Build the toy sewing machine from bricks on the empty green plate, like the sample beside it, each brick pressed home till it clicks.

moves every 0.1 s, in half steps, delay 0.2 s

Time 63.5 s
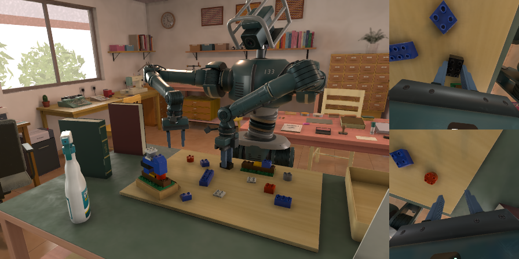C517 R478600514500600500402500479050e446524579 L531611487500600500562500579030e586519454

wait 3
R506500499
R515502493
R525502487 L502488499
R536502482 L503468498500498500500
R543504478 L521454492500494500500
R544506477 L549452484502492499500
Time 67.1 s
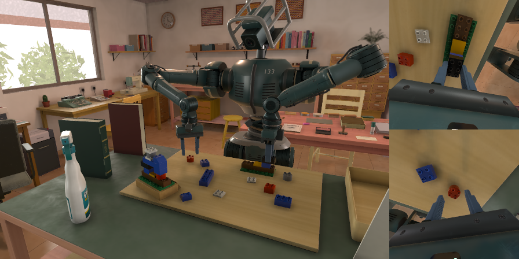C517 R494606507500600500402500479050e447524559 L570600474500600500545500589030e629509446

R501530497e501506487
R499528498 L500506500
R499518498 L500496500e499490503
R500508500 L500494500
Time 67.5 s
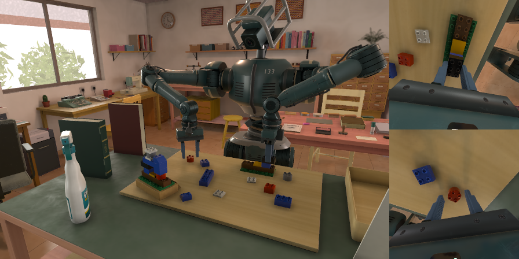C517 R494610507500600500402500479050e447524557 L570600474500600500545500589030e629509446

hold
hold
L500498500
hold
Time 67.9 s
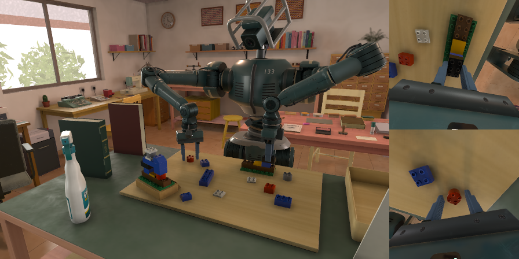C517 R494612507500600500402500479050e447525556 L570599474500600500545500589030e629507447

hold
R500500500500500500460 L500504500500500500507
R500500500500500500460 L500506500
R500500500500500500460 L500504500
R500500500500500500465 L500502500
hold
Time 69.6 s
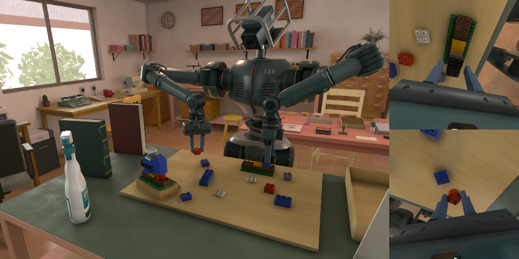C517 R504601503500600500403500477031e449521551 L570599474500600500545500589050e629508447

R594474465 L557476462500486500500
R595476467501496497500 L571486451500482500500e610528518
R593476468 L576496448500482500500e614552523
R595478464500496500500 L579502446500482500500e611554534
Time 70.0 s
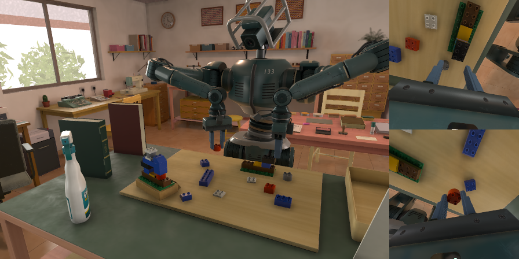C517 R525595495500600501403500474031e460516530 L578592468499600500537500593050e641505449

R594480465500496500500 L579504446500482500500e600554543
R584488468 L579506446499480498500e588556546
R568498474499498498500 L576508445499480498500e573542549
R548512482 L570512449499482498500
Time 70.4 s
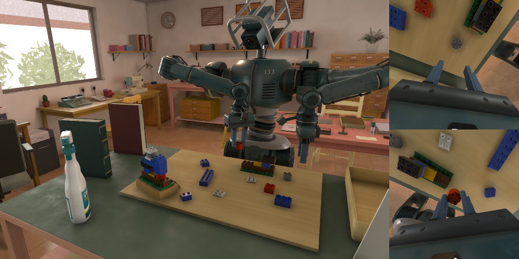C517 R545590487500600501404500472031e476514513 L596593456499600500523500597050e666517457

R525520491500498500500 L555514460499486498500
R510516496 L540518473499490498500
R502508499 L523522483500494500500e515522512
R500504500 L508516495500496500500e505514504
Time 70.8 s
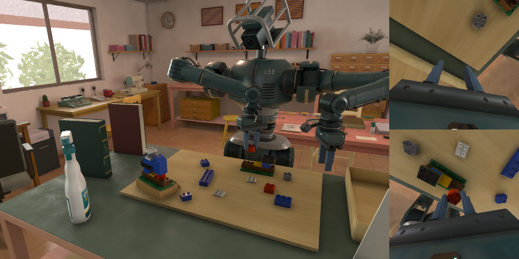C517 R555593484500600501405500470031e486515506 L610596446500600500511500599050e680525466

L502508499
hold
hold
L500500500
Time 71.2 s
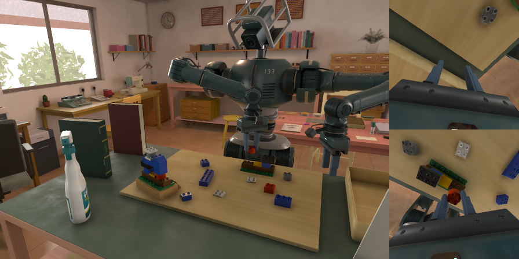C517 R555594484500600501405501470031e486516506 L612599444500600500508500600050e682528468

hold
R499504498
R498524497
R498546497
R499548498
R500538500
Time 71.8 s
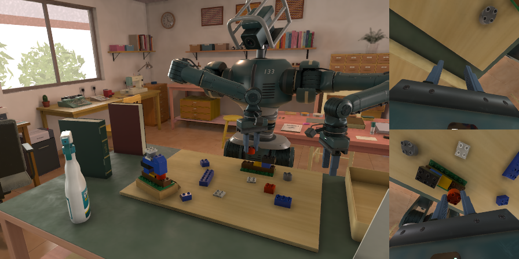C517 R555596484500600501405501470031e486517505 L612598444500600500509500600050e682528468

R498524501
R500514500
R500508500
hold
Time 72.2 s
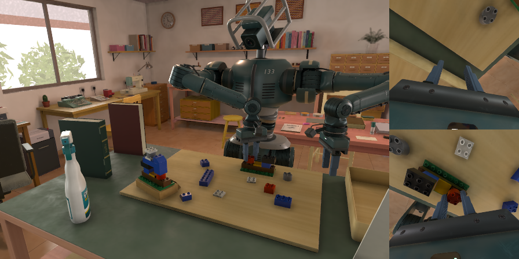C517 R554604484500600501405501470031e487522504 L612599444500600500509500600050e682528468

hold
R500510500
R500516500
R500518500
R500518500
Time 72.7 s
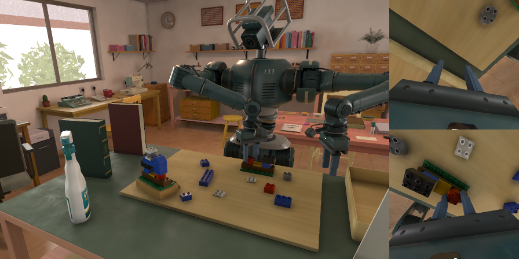C517 R555605484500600501405501470031e487523504 L612598444500600500509500600050e682528468

R500520500
R500518500
R500506500
R500496500
R500494500
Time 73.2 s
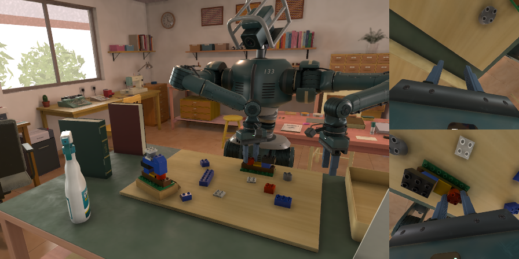C517 R555606484500600501405500470031e487523504 L612599445500600500509500600050e682528468

hold
hold
hold
R500502500500500500507
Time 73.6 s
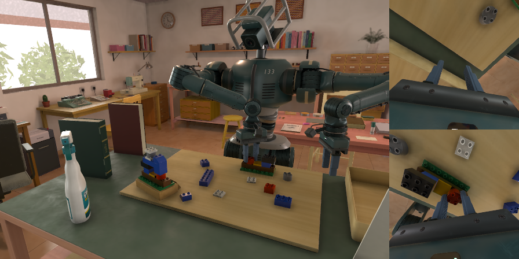C517 R555605484500600501405501470031e487523504 L612598444500600500509500600050e682528468

R500506500
hold
hold
hold
hold
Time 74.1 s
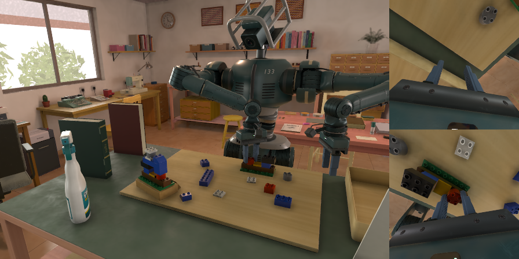C517 R555606484500600501405501470031e487523504 L612598444500600500509500600050e682528468

R500500500500500500519
hold
hold
hold
hold
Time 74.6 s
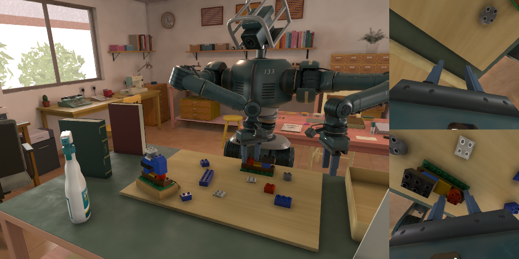C517 R555606484500600501405501470049e487523504 L612599444500600500509500600050e682528468

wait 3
R500490500
R500472500
R484460505
R457460510e461466529
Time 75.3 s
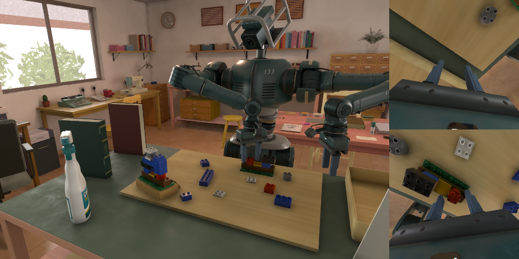C517 R555604484500600501405501470050e487522504 L612599444500600500509500600050e682528468

R434472515
R420490519500502500500
R412504522
R412510522500502500500
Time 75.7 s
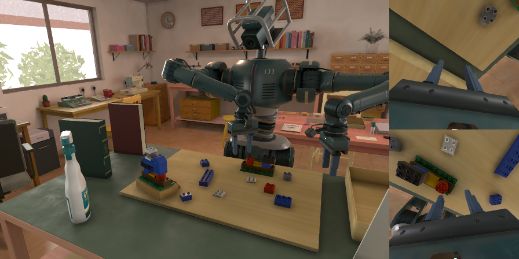C517 R544597486500600501404501470050e479516510 L612599444500600500509500600050e682528468

R411514520
R414516521500502500500
R420518519
R431520518501502502500e463504554
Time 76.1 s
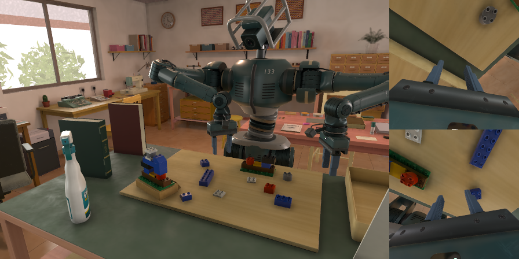C517 R524599491501600501404501472050e464517524 L612598444500600500509500600050e682528468

R446522512
R468524506
R485520502
R494512501
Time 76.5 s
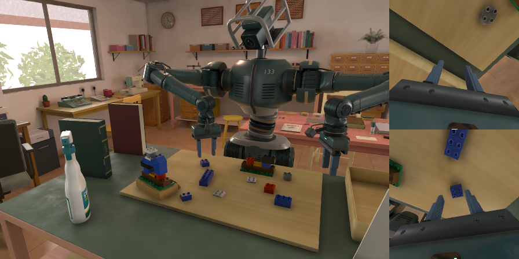C517 R510604494500600501404501473050e455519536 L612599444500600500509500600050e682528468

hold
hold
R502500499
hold
hold
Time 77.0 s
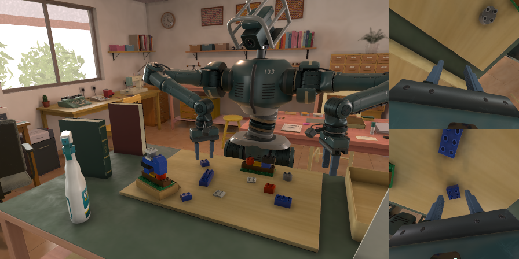C517 R509606495500600501404500473050e454521537 L612598444500600500508500600050e682528468

R501518502
R501532502
R501528502
R500516500
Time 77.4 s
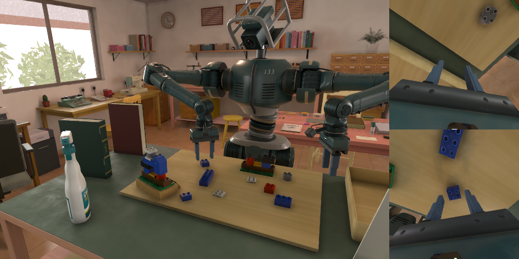C517 R509608495500600501404500473050e455522536 L612598444500600500509500600050e682528468

R500508500
hold
hold
R500500500498500501460
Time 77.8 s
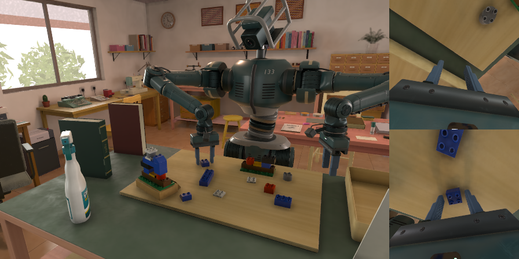C517 R509612495500600501404500473050e455524535 L612599444500600500509500600050e682528468

R500500500498500501460
R500500500500500500460
R500500500502500499462
hold
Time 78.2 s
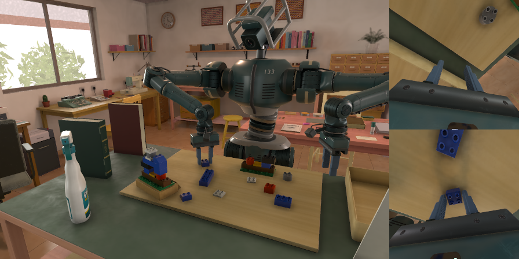C517 R509612495500600500404500473033e455524535 L612599444500600500509500600050e682528468

hold
R500496500
R503480501500504500500
R511460498498508501500
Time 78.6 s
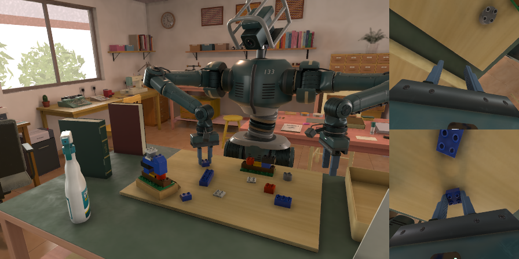C517 R509612495500600501404500473030e455524535 L612599444500600500509500600050e682528468

R532450491500518500500
R555450487502530499500e529472460
R571456481500536500500e540472447
R580462481500536500500e548476441
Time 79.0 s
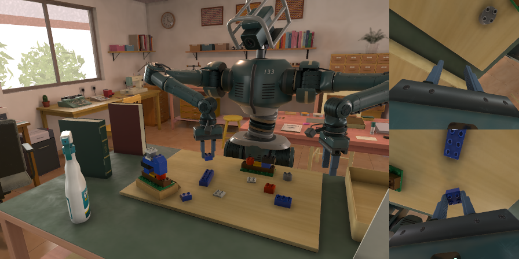C517 R514603494500600501401500484030e456521534 L612598444500600500509500600050e682528468

R584468480500536500500e554480440
R583470478499536498500e556486443
R586472479499538498500e560486446
R584476480502538499500e565486450
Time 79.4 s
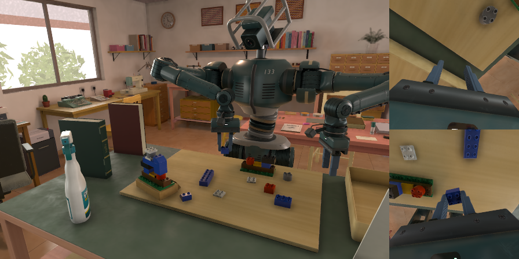C517 R532595489500600501401500512030e466515521 L612599444500600500508500600050e682528468

R577484480502534499500e562490456
R567492482499528498500
R543508490499520498500
R525518494499514498500
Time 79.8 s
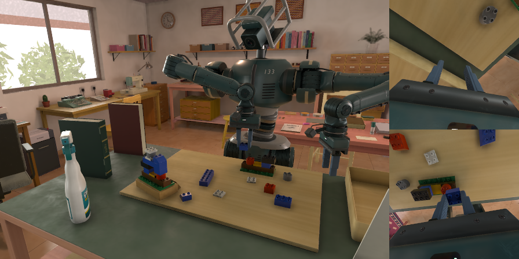C517 R550591485500600502407500538030e481512510 L612598444500600500509500600050e682528468

R510516496
R502508499
hold
hold
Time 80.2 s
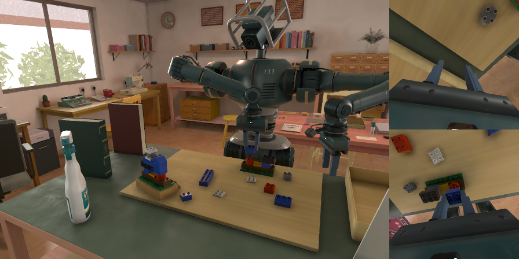C517 R555593483501600501411501546030e486514506 L612599444500600500509500600050e682528468

hold
R499514498
R497528499501500502500
R497528499
R499520498
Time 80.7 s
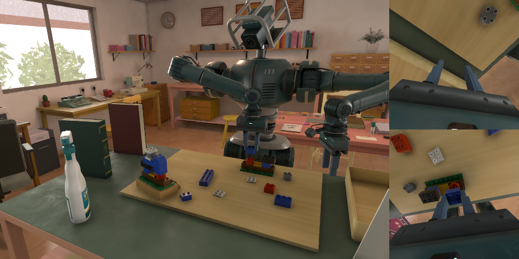C517 R555595483501600501411501545030e486515506 L612599444500600500509500600050e682528468

R500516500
R500512500
R500506500
R500504500
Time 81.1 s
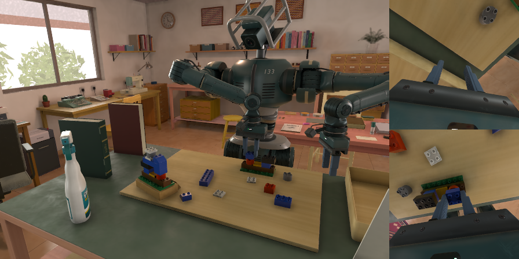C517 R554600483501600501411500545030e487517505 L612599444500600500509500600050e682528468

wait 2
R500510500
R500518500
R500520500
R500520500
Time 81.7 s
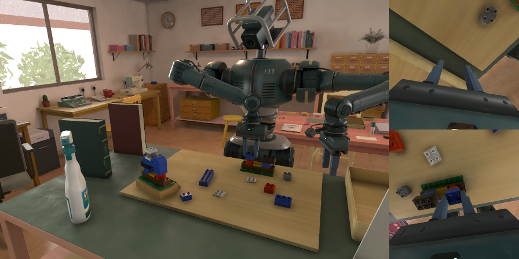C517 R554600483501600501411500545030e487518505 L612599444500600500509500600050e682528468

hold
R500518500
R500508500
R500498500
R500494500
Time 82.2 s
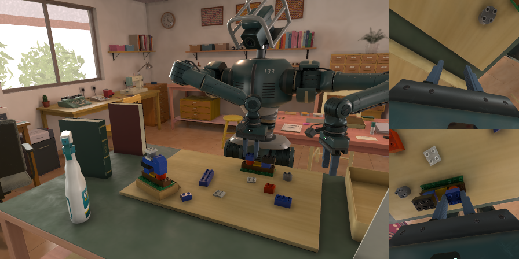C517 R554601483500600501411499546030e488518504 L612599445500600500509500600050e682528468

hold
hold
hold
R500504500500502500507
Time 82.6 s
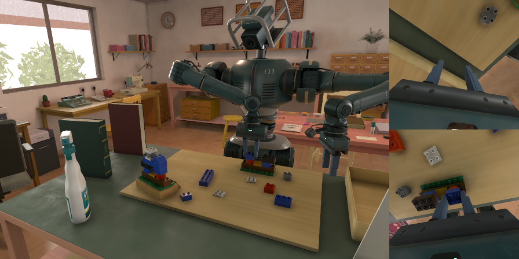C517 R554600483501600501411500545030e487518505 L612599444500600500509500600050e682528468

R500506500
R500504500
hold
hold
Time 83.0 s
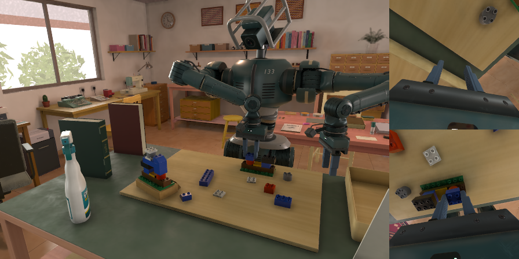C517 R554601483500600501411500546031e487518504 L612598444500600500509500600050e682528468

hold
hold
R500502500500500500519
hold
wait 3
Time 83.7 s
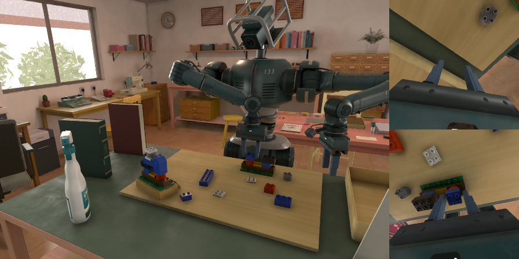C517 R554601483500600501411500546046e487518504 L612599444500600500509500600050e682528468

hold
R500488500
R500470500500498500500
R483460492500496500500
R457464480500494500500
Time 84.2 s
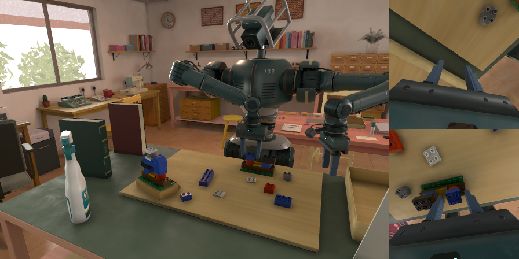C517 R554600483500600501411500546050e487518505 L612599444500600500509500600050e682528468

R433480469500492500500
R419500461500492500500
R414514462500492500500
R414520462500492500500
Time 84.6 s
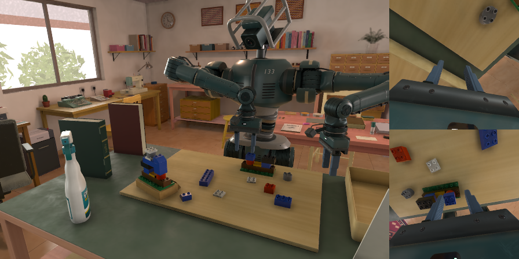C517 R546593479500600501409500542050e480515509 L612599444500600500509500600050e682528468

R413522460498492501500
R415524459498490501500e472514523
R423526463500490500500
R433528469500492500500
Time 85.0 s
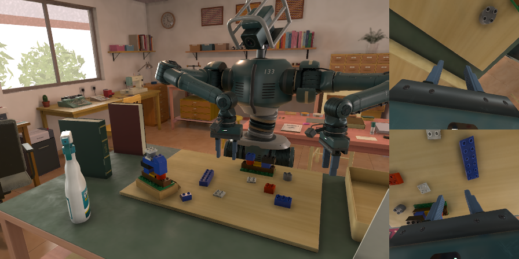C517 R527597470500600501407500536050e471519516 L612599444500600500509500600050e682528468

R449528475498494501500
R469526484
R486522492
R496512498
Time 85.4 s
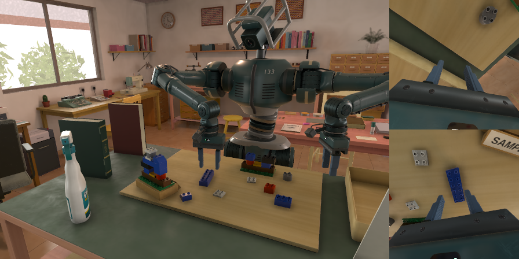C517 R512603463501600501405500530050e467523519 L612598444500600500509500600050e682528468

R500504500
hold
R500500500500498500500
hold
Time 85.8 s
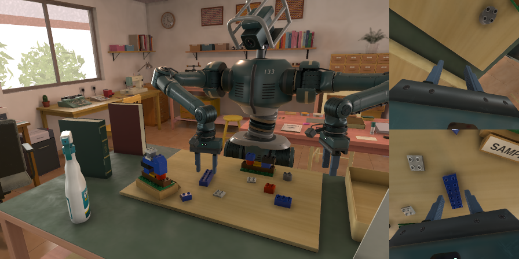C517 R510606462500600500405500530050e467525519 L612599444500600500508500600050e682528468

hold
R501518502
R503532501
R503528501
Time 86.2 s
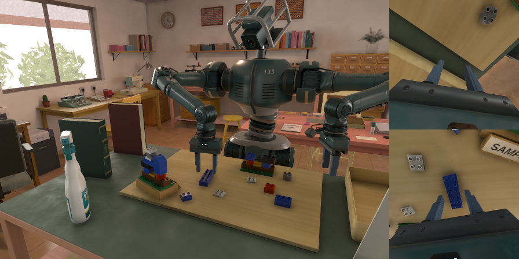C517 R510606462500600500404500529050e467525519 L612599444500600500509500600050e682528468

R500518500
R500510500
hold
hold
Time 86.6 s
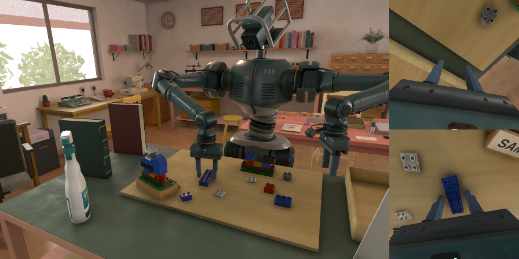C517 R510612463500600500404500529050e467528518 L612599444500600500509500600050e682528468

R500498500500500500460
R500498500500500500460
R500500500500500500460
R500500500500500500465
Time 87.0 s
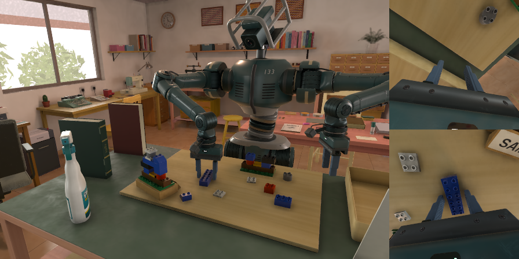C517 R510612463500600500404500529044e467528518 L612599444500600500509500600050e682528468

hold
hold
R500498500
R503482501500498500500
R506466501500494500500
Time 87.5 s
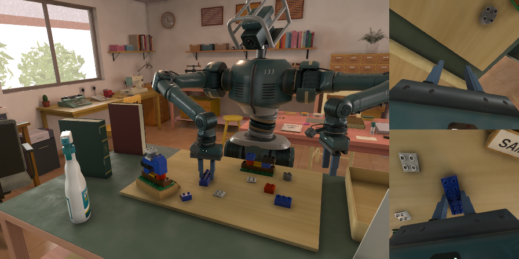C517 R510612463500600500404500529030e467528518 L612599444500600500509500600050e682528468

R515464505500482500500
R527466509500472500500
R536470513500466500500
R542474514500466500500
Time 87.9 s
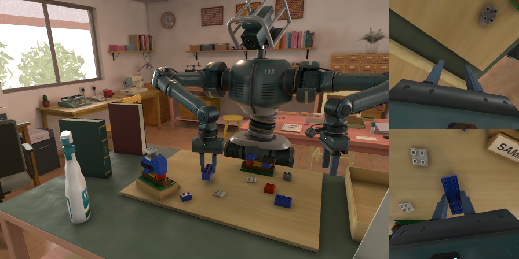C517 R513606463500600500402500520030e467525518 L612599444500600500509500600050e682528468

R547478515500464500500
R548480517502464499500e519482486
R546482516502466499500e519484486
R547484515500464500500
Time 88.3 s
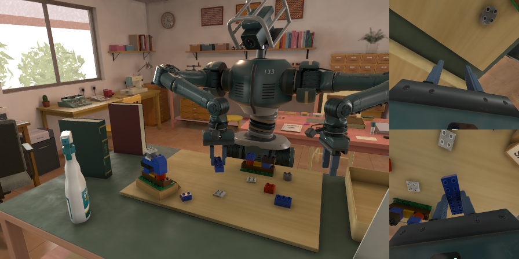C517 R522600467500600500400500493030e469522517 L612599444500600500508500600050e682528468

R548486517500464500500
R548486517500466500500
R550484516500466500500
R548484517500464500500
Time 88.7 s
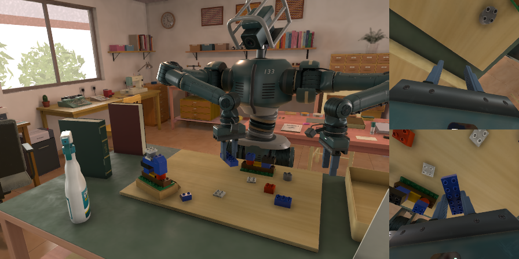C517 R533596470500600500406501466030e474519513 L612599444500600500509500600050e682528468

R548484517500464500500
R547486515500464500500
R548488517502466499500
R550488516502466499500
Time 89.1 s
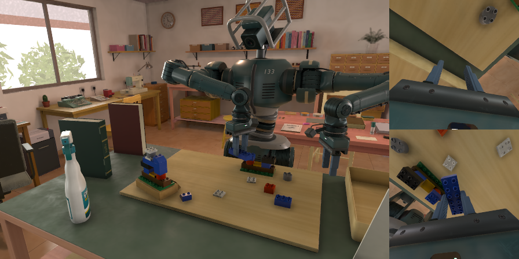C517 R544593474500600500419500442030e479518510 L612599444500600500509500600050e682528468

R550490516500464500500
R548494517500464500500
R543500516500470500500
R536506513500474500500
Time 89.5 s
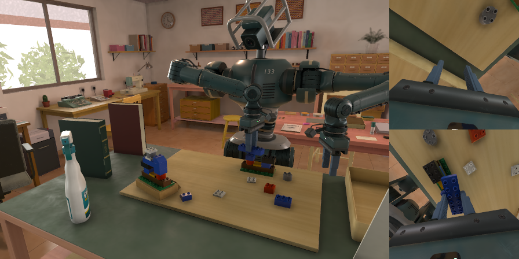C517 R555590478500600501438501422030e486517506 L612599444500600500509500600050e682528468

R523512507500480500500
R511516503499486498500
R503514501
R500508500
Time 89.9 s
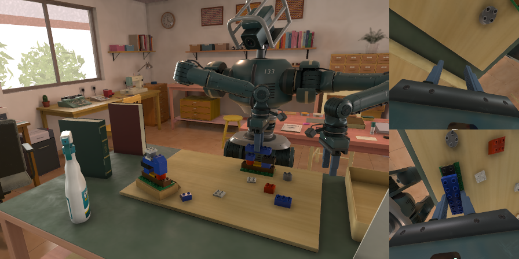C517 R561592480500600501453501412030e491518502 L612599444500600500509500600050e682528468

R500504500
hold
R500500500
hold
